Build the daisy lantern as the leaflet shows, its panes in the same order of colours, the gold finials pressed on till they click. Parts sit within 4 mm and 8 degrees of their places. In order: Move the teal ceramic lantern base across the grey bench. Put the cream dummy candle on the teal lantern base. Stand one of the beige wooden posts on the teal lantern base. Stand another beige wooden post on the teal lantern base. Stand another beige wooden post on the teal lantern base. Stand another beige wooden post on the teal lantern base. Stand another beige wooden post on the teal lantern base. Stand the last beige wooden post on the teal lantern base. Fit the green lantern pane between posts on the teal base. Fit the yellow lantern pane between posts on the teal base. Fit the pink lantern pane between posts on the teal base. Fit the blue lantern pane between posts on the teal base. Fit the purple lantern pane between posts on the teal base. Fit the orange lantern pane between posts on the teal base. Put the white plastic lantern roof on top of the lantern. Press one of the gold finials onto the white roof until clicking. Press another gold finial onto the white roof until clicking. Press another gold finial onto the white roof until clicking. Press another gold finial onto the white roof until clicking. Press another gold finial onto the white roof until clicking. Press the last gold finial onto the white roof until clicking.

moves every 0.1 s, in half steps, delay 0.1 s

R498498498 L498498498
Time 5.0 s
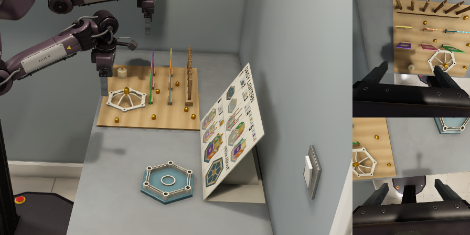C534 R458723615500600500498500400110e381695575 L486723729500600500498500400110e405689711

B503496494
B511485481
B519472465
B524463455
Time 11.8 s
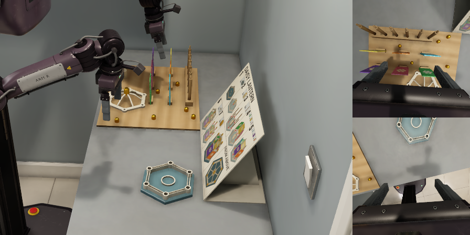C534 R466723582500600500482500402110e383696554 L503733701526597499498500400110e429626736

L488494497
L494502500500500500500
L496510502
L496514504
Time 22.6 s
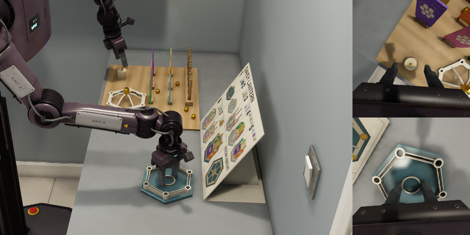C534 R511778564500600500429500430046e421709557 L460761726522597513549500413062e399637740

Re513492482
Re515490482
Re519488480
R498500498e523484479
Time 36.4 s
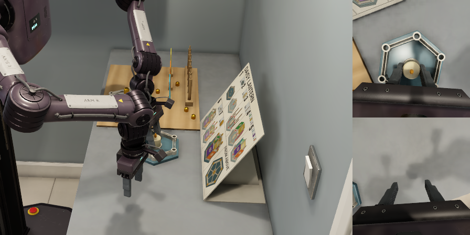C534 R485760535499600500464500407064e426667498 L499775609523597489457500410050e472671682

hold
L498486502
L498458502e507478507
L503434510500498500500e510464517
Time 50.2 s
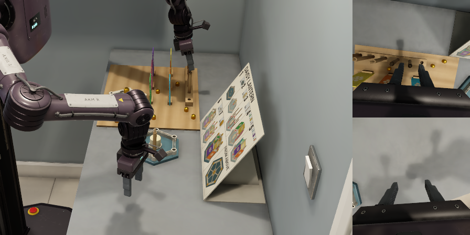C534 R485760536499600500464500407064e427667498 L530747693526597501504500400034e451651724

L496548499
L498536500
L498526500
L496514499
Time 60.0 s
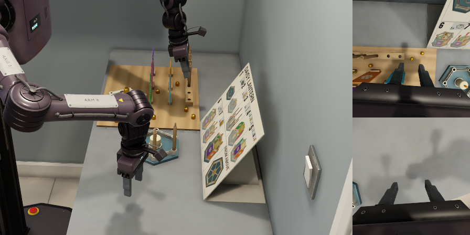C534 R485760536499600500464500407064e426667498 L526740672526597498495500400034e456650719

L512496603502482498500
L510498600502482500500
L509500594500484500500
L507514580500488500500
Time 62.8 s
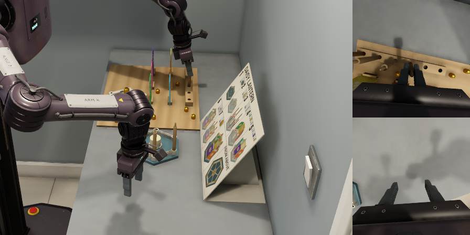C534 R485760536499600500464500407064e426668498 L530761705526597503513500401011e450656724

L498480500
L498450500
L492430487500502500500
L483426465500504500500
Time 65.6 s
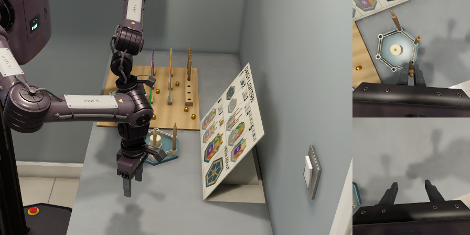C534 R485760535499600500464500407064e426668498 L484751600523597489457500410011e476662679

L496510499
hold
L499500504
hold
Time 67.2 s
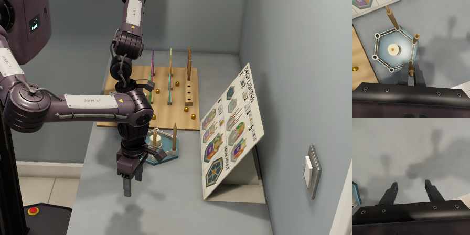C534 R485760535499600500464500407064e426668498 L483753600523597489456500410011e475664678

L498508502
L498508502
L498510502
L500510502
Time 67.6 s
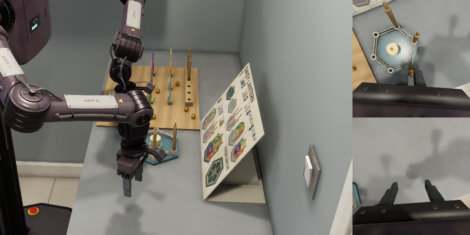C534 R485760535499600500464500407064e426668498 L483756600523597489456500410011e475666677

L500508502
L498508502
L498510502
L498510502e501500496
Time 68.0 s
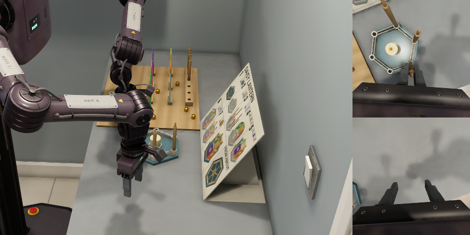C534 R485760535499600500464500407064e426668498 L483758600523597489456500410011e475666677

L498510502e503496496
Le500500498
hold
hold
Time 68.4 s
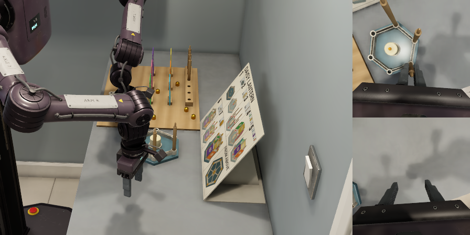C534 R485760535499600500464500407064e426667498 L483760600523597489456501410011e475666677

hold
hold
L498502502500500500523
hold
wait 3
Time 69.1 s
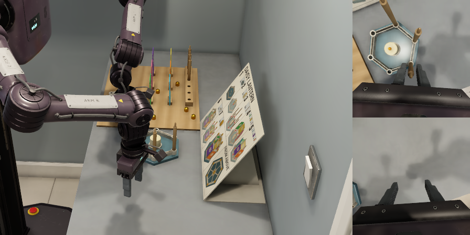C534 R485760535499600500464500407064e426667498 L483760600523597490456501410031e475667677

hold
L498482502
L500452502
L501430506
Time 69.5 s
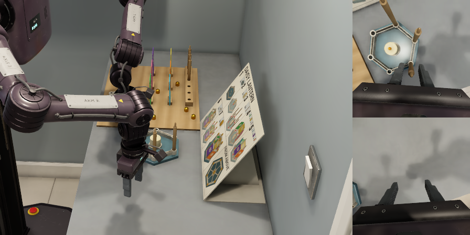C534 R485760535499600500464500407064e426667498 L483757600523597489456501410034e475665677

L504424519
L511436538500496500500e503460537
L522458560500490500500
L530478579500486500500
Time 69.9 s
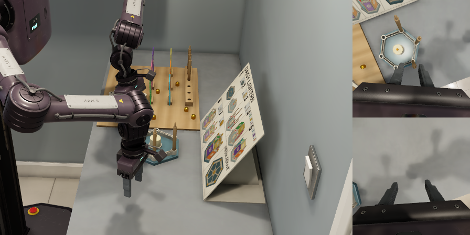C534 R485760535499600501464500407064e426667498 L485744603523597489457500410034e476659682

L536490594500484500500
L538496602500484500500
L538498604500484500500
L538498604500482500500e457484577
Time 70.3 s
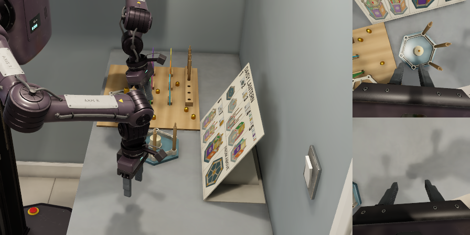C534 R485760535499600500464500407064e426668498 L492741623524597492468500405034e470656700

L538498602500482500500e457482567
L538496602500484500500e453486560
L540496602500484498500e452490556
L538496602500482498500e455490546
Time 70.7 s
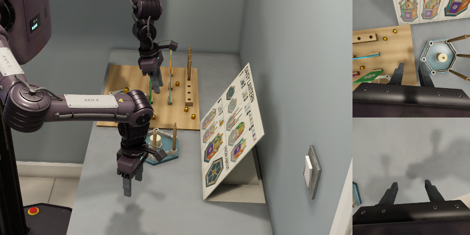C534 R485760535499600500464500407064e426668498 L503740648525597495482500402034e457652719

L538496602500482500500e461490535
L539496600500482500500e463492531
L539498600500484500500e468492526
L538498602500484500500
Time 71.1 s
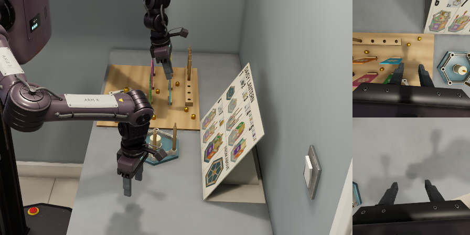C534 R485760536499600500464500407064e426668498 L511740671526597499495500400034e447649727

L538496602500482498500
L537496602500482498500
L538496602500482500500
L537496598500484500500
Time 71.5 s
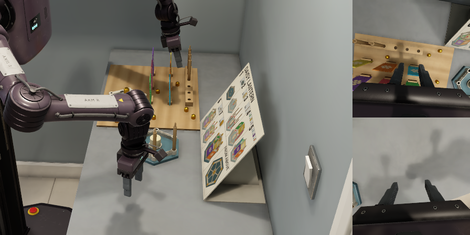C534 R485760536499600500464500407064e426668498 L519740691526597501507500400034e443649730

L538498594502484500500
L533508585502486498500
L525528568500490498500e516504490
L514548546500492500500
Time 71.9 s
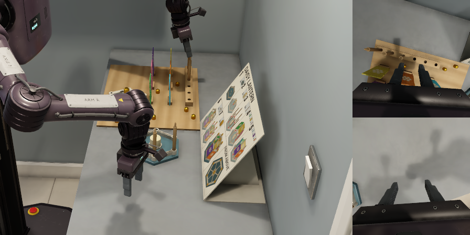C534 R485760536499600500464500407064e426668498 L528740712525597505519500402034e443649730

L507560521
L499564504
L498554498
L498540498
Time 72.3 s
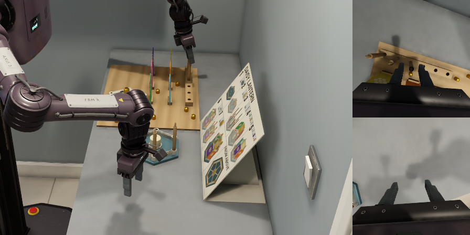C534 R485760536499600500464500407064e426668498 L530755718525597505522500402034e447654726

L498528500
L496516497
hold
hold
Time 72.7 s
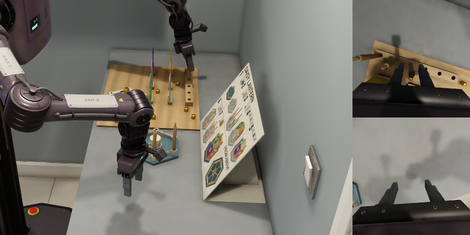C534 R485760536499600500464500407064e426668498 L530761718525597505522500402034e448656725

hold
L498498500
hold
L498498498500500500466
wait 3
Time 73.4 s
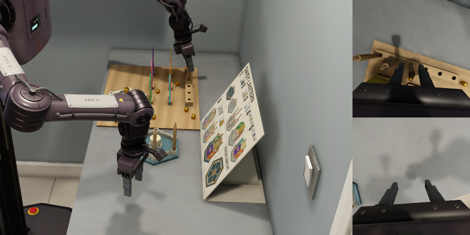C534 R485760536499600500464500407064e426668498 L530761718525597505522500402034e448656725

hold
hold
hold
hold
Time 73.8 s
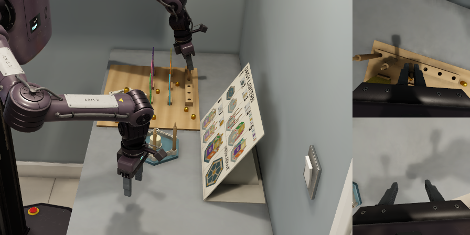C534 R485760536499600500464500407064e426668498 L531761718525597505522500402011e448656725

L496482499
L496454497
L496438487500502500500
L491444462500506500500
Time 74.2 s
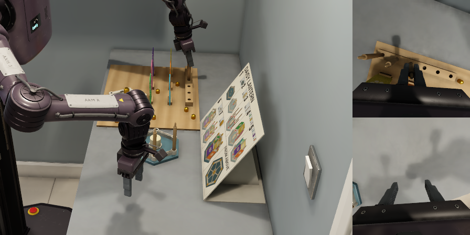C534 R485760536499600500464500407064e426668498 L530755718525597505522500402011e447654727

L487464436500510500500e504488499
L488482414500514500500e516492490
L486496399500520500500
L482502395502522500500
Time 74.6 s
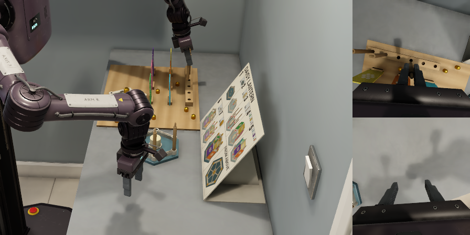C534 R485760536499600500464500407064e426667498 L528748703526597503513500401011e446651727

L482500393500522500500
L480498392500522500500
L480500392500522500500e537506469
L483500391500522500500e544504460
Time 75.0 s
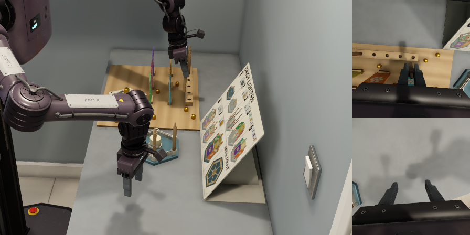C534 R485760536499600500464500407064e426667498 L525749680526597499496500400011e451653724

L485498391500522500500
L482500393500522500500
L482500395498522500500
L482500395498522500500
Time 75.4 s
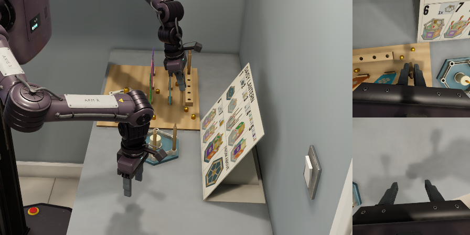C534 R485760535499600500464500407064e426668498 L521749656525597495479500402011e460654715

L480500394500522500500e543508437
L482500397500520500500e541504435
L485500405500518500500
L487502419500516500500
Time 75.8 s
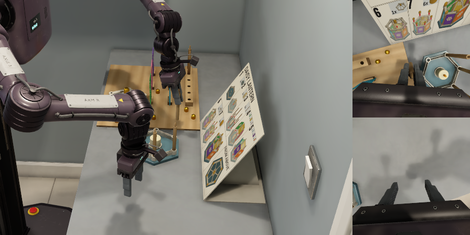C534 R485760535499600500464500407064e426667498 L518750633524597491464500407011e468656703

L489502436500514500500
L490506454500508500500
L492508469
L494512485498502498500
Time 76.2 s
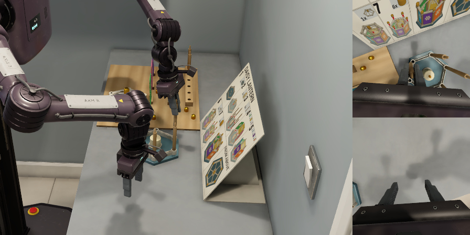C534 R485760535499600500464500407064e426667498 L516751620523597489456500410011e473658693

L497510495
L498504502500500500500
hold
hold
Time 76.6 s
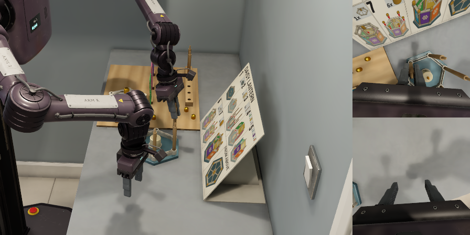C534 R485760535499600500464500407064e426667498 L516753618523597489456500410011e473660691

hold
L498502502
L498508502
L498510502
L498510502
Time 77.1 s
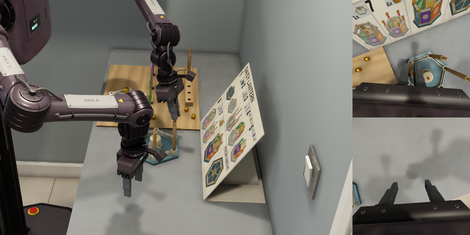C534 R485760535499600500464500407064e426667498 L516754618523597489456500410011e473660691

L498510502
L498510502
L498508502
L498510502e503500490
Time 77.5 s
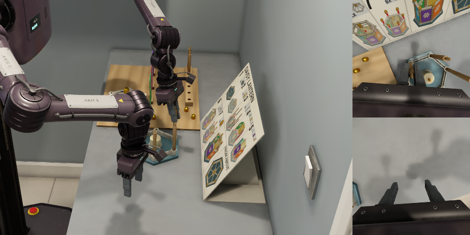C534 R485760535499600500464500407064e426667498 L516757618524596489456500410011e473662691

L496512501
L498510502
L498510502
L498508502
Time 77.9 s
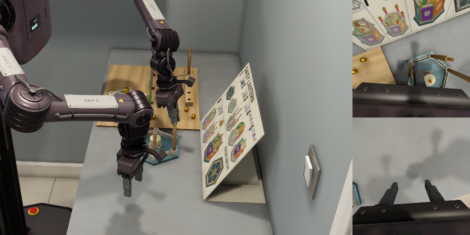C534 R485760535499600500464500407064e426667498 L516759618524596489456500410011e473662690

L496504501
hold
hold
L498500502500500500523
hold
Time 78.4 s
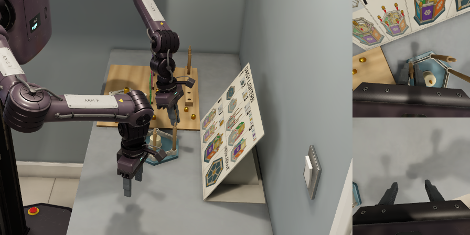C534 R485760535499600500464500407064e426667498 L516760618524596489456501410011e473663690

hold
L498500502
hold
hold
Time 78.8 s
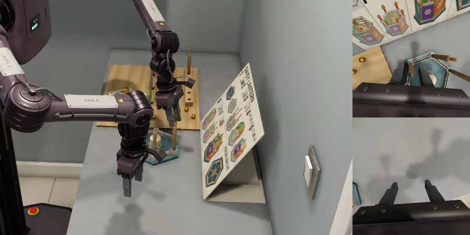C534 R485760535499600500464500407064e426667498 L516760618524596489456501410034e473663690

L498484502
L498454502
L499430506
L500422514
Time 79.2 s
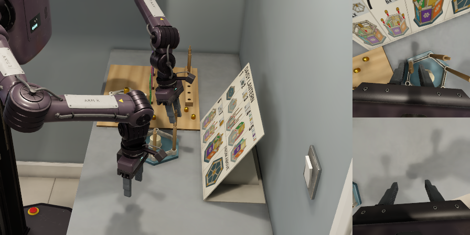C534 R485760535499600500464500407064e426667498 L516754618524596489456500410034e473661691

L501434534500496502500e496464528
L506456559500490502500
L509476582500484500500
L511488598500482500500
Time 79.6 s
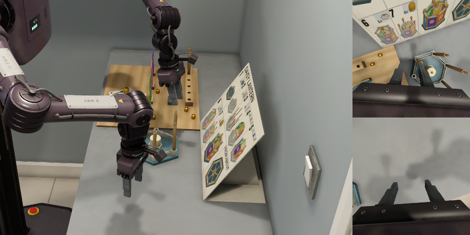C534 R485760535499600500464500407064e426668498 L517742628524597490461500408034e471654698

L511496609500480500500
L511498611500480500500e462488555
L511496609500480500500
L512496607500480500500
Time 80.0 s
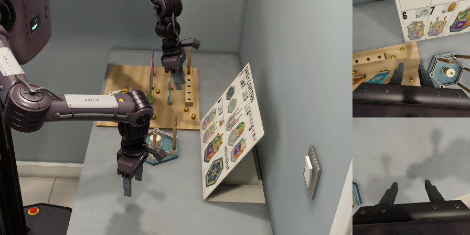C534 R485760536499600500464500407064e426668498 L520741651525597493475500403034e462652712

L512498607500480500500
L513498609500478500500
L511496609500478500500
L512496607500480500500
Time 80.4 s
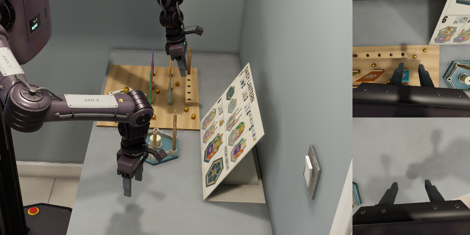C534 R485760536499600500464500407064e426668498 L523740675526597497491500400034e453651723

L514496607502480498500e475492519
L512496607502480500500e480490515
L512496607500480500500e480496513
L512496607500478500500e485498510
